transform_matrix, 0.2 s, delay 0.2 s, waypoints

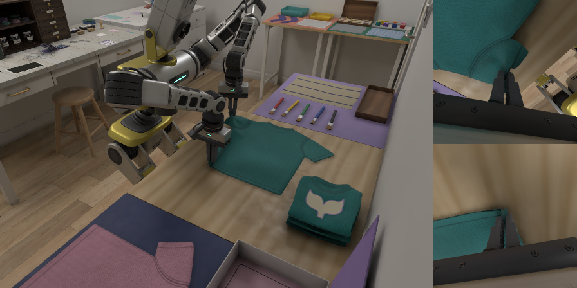R 339 -145 30, -2 0 -100, -100 0 2, 5. L 276 114 69, -2 0 -100, -90 -43 1, 5. Base. Camera 780 -873 660, -42 72 -56, 86 51 1
right matrix: -0.002 -1.000 -0.023 0.339 -1.000 0.002 0.000 -0.145 0.000 0.023 -1.000 0.030; gripper: 0.005
left matrix: 0.433 -0.901 -0.018 0.276 -0.901 -0.433 0.002 0.114 -0.010 0.015 -1.000 0.069; gripper: 0.005
base: 0.000 0.000 0.000

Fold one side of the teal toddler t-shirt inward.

right matrix: -0.004 -0.995 -0.096 0.348 -1.000 0.004 -0.005 -0.145 0.005 0.096 -0.995 0.038
left matrix: 0.280 -0.957 -0.073 0.312 -0.960 -0.281 0.003 0.112 -0.024 0.069 -0.997 0.099
